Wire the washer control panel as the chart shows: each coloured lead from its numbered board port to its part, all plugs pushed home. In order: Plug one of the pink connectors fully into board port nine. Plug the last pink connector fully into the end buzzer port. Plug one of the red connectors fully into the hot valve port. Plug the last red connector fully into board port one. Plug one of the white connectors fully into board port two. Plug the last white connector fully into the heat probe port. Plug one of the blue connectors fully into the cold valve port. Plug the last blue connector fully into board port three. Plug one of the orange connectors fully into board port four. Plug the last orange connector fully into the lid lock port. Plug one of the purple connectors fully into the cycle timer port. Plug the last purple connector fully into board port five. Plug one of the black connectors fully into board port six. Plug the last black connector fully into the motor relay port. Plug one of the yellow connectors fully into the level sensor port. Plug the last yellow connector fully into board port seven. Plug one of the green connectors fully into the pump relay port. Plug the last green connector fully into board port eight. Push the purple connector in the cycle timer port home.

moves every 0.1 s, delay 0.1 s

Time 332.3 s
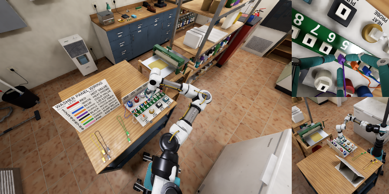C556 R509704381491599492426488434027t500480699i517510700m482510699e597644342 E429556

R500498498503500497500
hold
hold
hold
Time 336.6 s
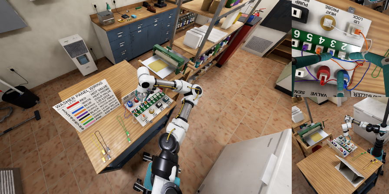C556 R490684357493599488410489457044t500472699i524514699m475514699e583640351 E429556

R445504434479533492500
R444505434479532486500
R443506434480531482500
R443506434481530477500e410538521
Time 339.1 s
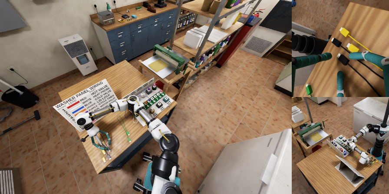C556 R426716275547571447453571553044t500472699i524514699m475514699e478668345 E429556

R500513500t500505500m504498500
R502512497500501500500t500505500i496498500m504498500
R505508493t500501500i501500500m500500501
R507504492t500505499i495497499m506497499
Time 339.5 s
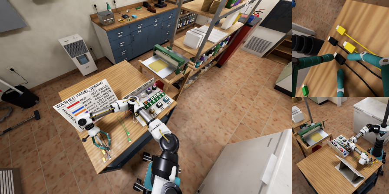C556 R425720275547571447454571553033t500478699i520511699m480512699e478670345 E429556

R507503493t500510497i488494497m512494496
Rt500515495i482491494m518491493
Rt500496501i502503502m497502501
R501499498t500491503i506507503m494505503
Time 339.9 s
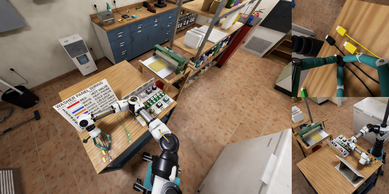C556 R427721273546571447454571554016t500486697i513506697m487507697e479671346 E429556

Ri507509504m493507504
Ri507508503m494505503
Rt500504500i499501502m502500501
R500502499i498500501m503499501
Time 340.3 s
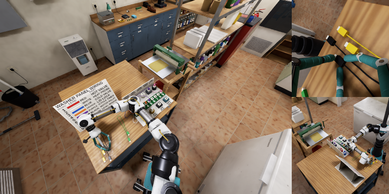C556 R427721273546571446454571553023t500480699i515507698m484508699e479671346 E429556

Rt500504500i497500501m504499500
R501502498t500504500i496500500m505499500
Rt500504500i500503500m501502500
Rt500504500
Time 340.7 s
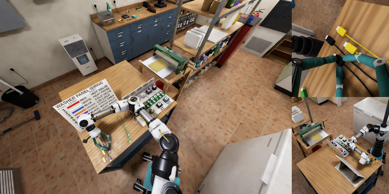C556 R426721273546571446454571554016t500485699i513505699m486506699e479671346 E429556

Rt500504500
Rt500504500
Rt500504500i501503501
Rt500504500
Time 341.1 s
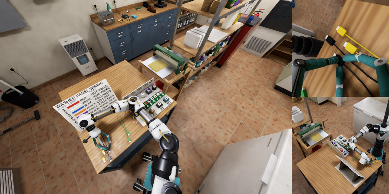C556 R427721273546571446454571553012t500491699i513505698m487505699e479671346 E429556

Rt500504500
Rt500505498i494500499m507498498
Rt500510496i487495496m514494495
Rt500515493i480491493m520490492
R501501499t500514494i481492493
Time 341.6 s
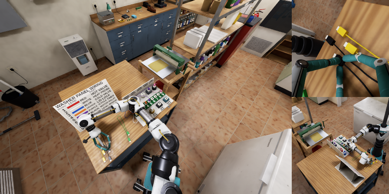C556 R427721273546571446454571553009t500494699i513504698m488505699e479671346 E429556

hold
hold
R501490499
R501478500
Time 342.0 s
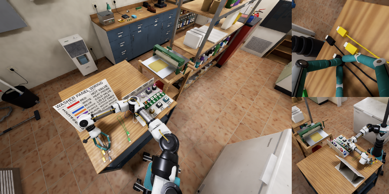C556 R427721273546570446454571553006t500497697i512504698m488505699e478671346 E429556

R501462503499500502500
R502453510498500505500
R503451528493499512500t500509497i481492493m520491492
R504454547490499519500
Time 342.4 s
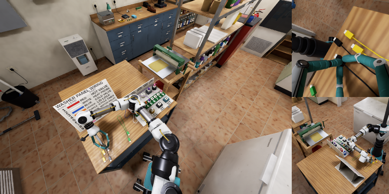C556 R427711275544571445452570553005t500498697i512504698m488505699e480667347 E429556

R505458564488499527500e556488533
R506461573488498531500e564488533
R507463576491498534500e564490529
R507464576494497534500e561491523
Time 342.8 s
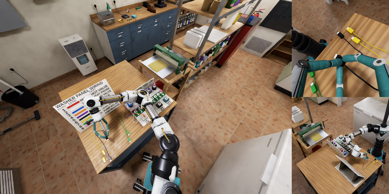C556 R426698294525573436433560543005t500498697i512504699m488505699e494663356 E429556

R507464576498497535500
R508464575501496535500
R514466575505494535500
R522470573508493534500
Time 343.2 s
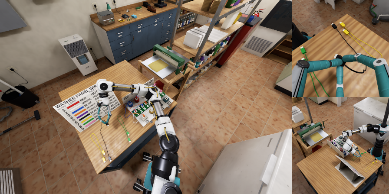C556 R426687318498575434413531539005t500498697i512504699m488505699e513660363 E429556

R535476569511490532500
R547482564513487531500
R559490555514485527500t500508497i480493492
R568497548514483524500
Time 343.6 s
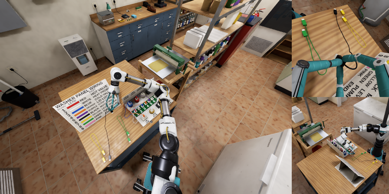C556 R435680340477577441405495530005t500498697i512504699m488505699e533657365 E429556

R573501541514482521500
R576503537514481520500
R576504535515481518500e575477476
R577505534515481517500e570479472
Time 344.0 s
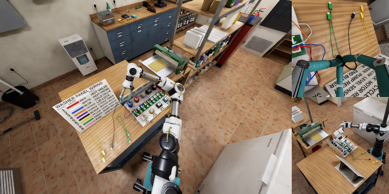C556 R457681355468579447406468509005t500498697i512505699m488505699e559651362 E429556

R577505534515481517500e562484471
R577506534515480516500
R577506535516480516500
R577506535516480515500
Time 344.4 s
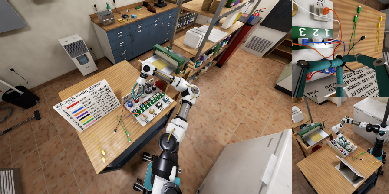C556 R480683367463581453414451484005t500498697i512505699m488505699e581645353 E429556

R576506535517480514500
R575507534517481513500
R567515531515483511500
R557524527512486509500m521492492
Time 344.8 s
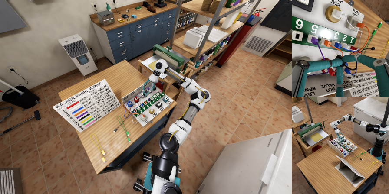C556 R503686379459582460429444458005t500498697i512505699m488505699e595643343 E429556

R541533521508490505500
R526538515505494502500e504510498
R515538510
R508534507502499500500i479493492
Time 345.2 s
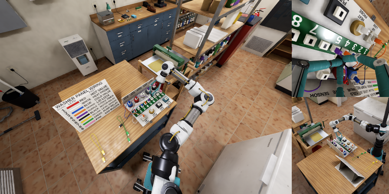C556 R516696386458582462438443446005t500498697i512505699m488506699e600645338 E429556

R505522504
R503511501
hold
hold
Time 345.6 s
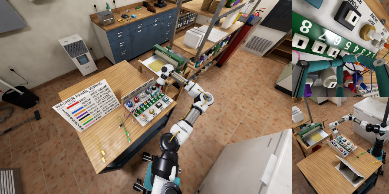C556 R518704388458583463438444445005t500499697i512505699m488506699e601647338 E429556

hold
R501502499498500501500
R501506500497500502500
R501507500496500502500
R500506500
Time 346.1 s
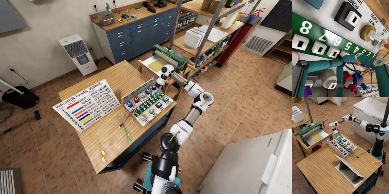C556 R518705388458582462438443446005t500499697i512505699m488506699e601647338 E429556

R500504498498500502500
R500503498
R500503498499501502500
R501503499
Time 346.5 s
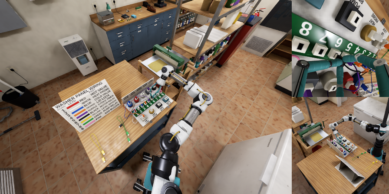C556 R518707388456580459440440447005t500499697i512505699m488506699e600648339 E429556

R500502499499500501500
Rt500506498
R500501498
hold
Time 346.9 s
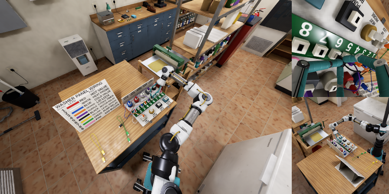C556 R517707388455579459440439448005t500499697i511506699m488506699e600648339 E429556

hold
Rt500491503i487496495m513495495
Rt500489504
Rt500489504
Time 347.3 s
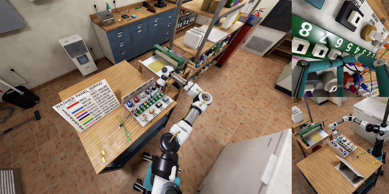C556 R517707388455579459440439448005t500499697i511506699m488506699e600648339 E429556

Rt500497501i487497496
Rt500504499
Rt500506498i491498497m510497497
hold
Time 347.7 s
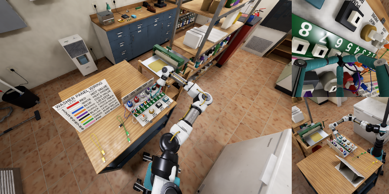C556 R517707388455579459440439448012t500490700i512505698m488506699e600648339 E429556

hold
hold
R499500498
R498501497
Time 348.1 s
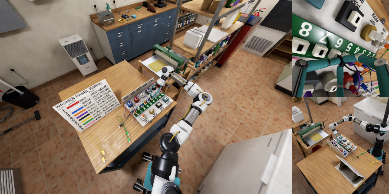C556 R517708388455579459440439448009t500494699i512505698m488506699e600648339 E429556

hold
hold
Rt500502499
hold
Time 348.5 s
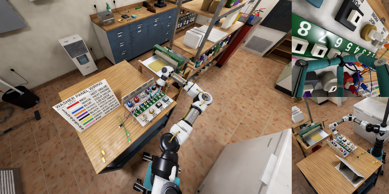C556 R517708388455579459440439448009t500494699i512506698m488506699e600648339 E429556

hold
Rt500500501i476488489m523487489
hold
hold
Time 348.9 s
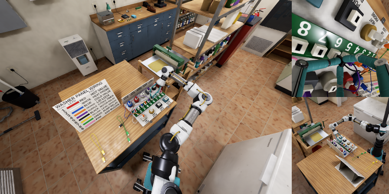C556 R517708388455579459440439448008t500494699i512504697m488504698e600648340 E429556

Rt500502499i478493491m523492491
Rt500505498
Rt500506497
hold
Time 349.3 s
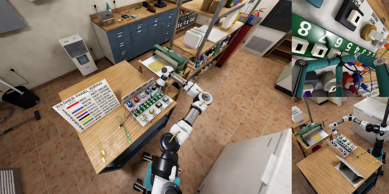C556 R517708388455579459440439448008t500493699i512503697m488503698e600648339 E429556

hold
hold
R501501498
hold
R501503498
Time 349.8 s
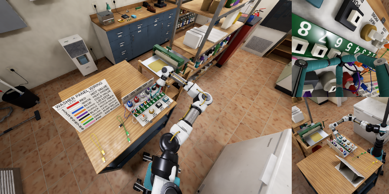C556 R517708388455579459440439448008t500494698i512503697m488504698e600648339 E429556

R501505498
R500507498
R500508498
hold
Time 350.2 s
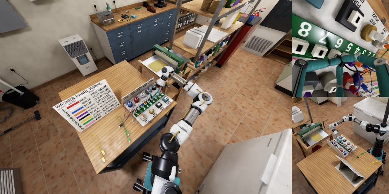C556 R517708388455579459440439448007t500495698i512504697m489505698e600648340 E429556

hold
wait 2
R500502498
R500500498
R500499498
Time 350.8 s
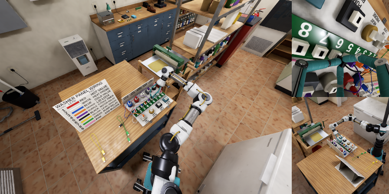C556 R517709389454579459441438448007t500496697i512505697m489506698e600649340 E429556

hold
hold
hold
Rt500487500i510506500m490506500
Rt500489498i514508500m486508500
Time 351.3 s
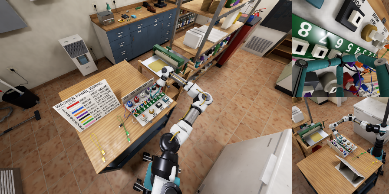C556 R517708388455579459440439448007t500495698i512504697m489505698e600648340 E429556

Rt500490497i514508499m487508499
Rt500494501i506504501m494504501
R501498498t500496503i496500502m503499502
Ri493498502m506497502
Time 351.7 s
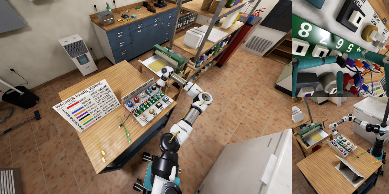C556 R517709388455579458440439448036t500483696i525512697m476513697e600648339 E429556

Ri493498501m506497501
Rt500500501i496499501
hold
hold
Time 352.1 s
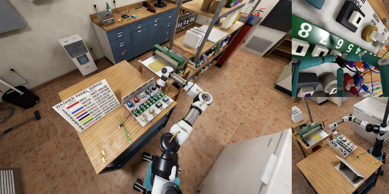C556 R517709387455579459440439448028t500480699i518510699m482510699e600648339 E429556

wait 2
R500494499503500497500
R499490498507500493500
R498487497511500488500
R497486496515500483500
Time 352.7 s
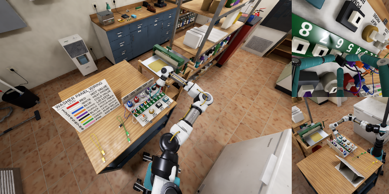C556 R517708388458582462438443446027t500480700i517510700m483510699e600647338 E429556

R495486494521500477500
R493487492526500472500e493480503
R492489491527500472500e489482506
R493491493523500476500
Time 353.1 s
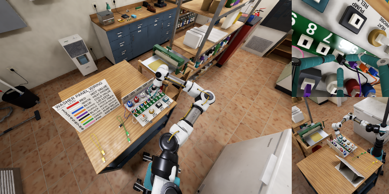C556 R517705387481597482427474436027t500480700i517510700m483510699e600642338 E429556

R495494495515500484500
hold
hold
hold
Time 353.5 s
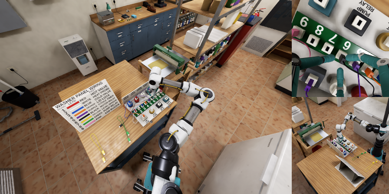C556 R518703387499600499425498434027t500480700i517510700m483510699e598638340 E429556

hold
Ri496498501m504498501
hold
Ri495497501m504498501
Ri494496499m506497500
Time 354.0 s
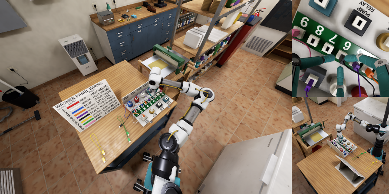C556 R517703387499600499425498434022t500480700i514508700m486508700e597637340 E429556

Ri494496499m506497499
hold
hold
hold
hold
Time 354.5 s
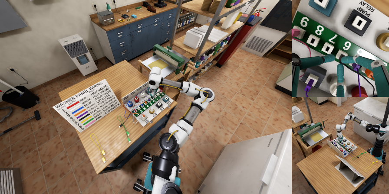C556 R517703387499600499425498434013t500480700i507504700m492505699e597637340 E429556

R500500498
R500501497
R500503497
R500504498
R501507499
R502510500
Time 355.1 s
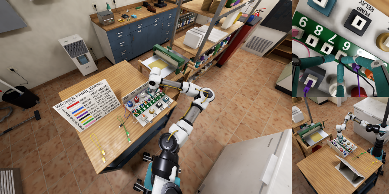C556 R517704387499600499425498434012t500480700i507504699m492505699e598637340 E429556

R502514501i500501501m501500501
R502516501i500504502m502500501
R501516501i501506502m503501501
R501512500i501507503m502502502
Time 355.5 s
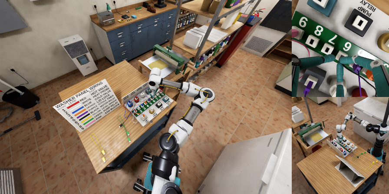C556 R517706389498600499425498434009t500480700i506502698m494503698e597638341 E429556

R501507499i500507502
R501502498
R500501498
Ri501501502m496501502
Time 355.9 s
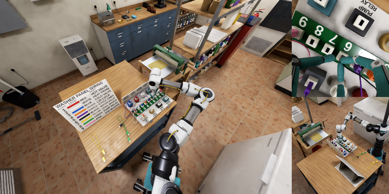C556 R518706389498600499425498434010t500480700i507503698m495504698e598637341 E429556

Rm493500502
Rm490500502
Rm489501503
Ri503502502
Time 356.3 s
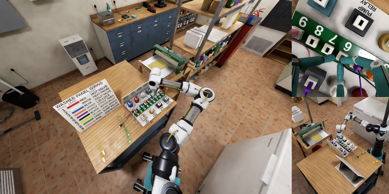C556 R518706388498600499425498434010t500480700i506503699m493503699e598637341 E429556

Ri504502502m492502503
R501497499i514508501m490508501
R501487499t500494500i521512500m483513500
R497472496500502500500t500492500i525514499m482513499
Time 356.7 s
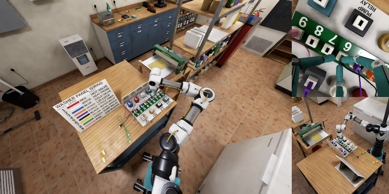C556 R518705388499600499425498434015t500480700i508505699m489504700e598637340 E429556

R490455489499505501500i511506500m492505500e493502507
R481447480498512502500i500501500m499500500e489503511
R472446471495522503500i495498501e485496512
R466456466493531504500i496498500m502499500e485488510
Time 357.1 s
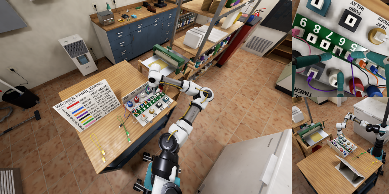C556 R514693384497600498420496440047t500472700i527516699m474515700e596637341 E429556

R465472465490538505500
R466487467489542505500
R469497470487544504500
R471501471486544503500
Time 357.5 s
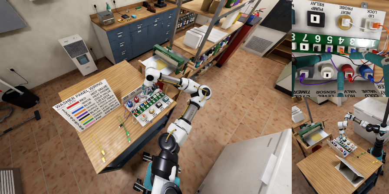C556 R502685374490599491403488477044t500472700i525514699m475514700e592634344 E429556

R471502472485544502500
R471503471484544501500
R471503471483544501500
R471504471482543499500e496500503
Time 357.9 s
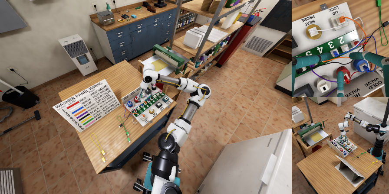C556 R492685364482597482404487526044t500472700i525514699m475514700e590632344 E429556

R472503472481543498500e495504505
R471504472480542497500e493505506
R471504472479542496500
R471504472478541495500
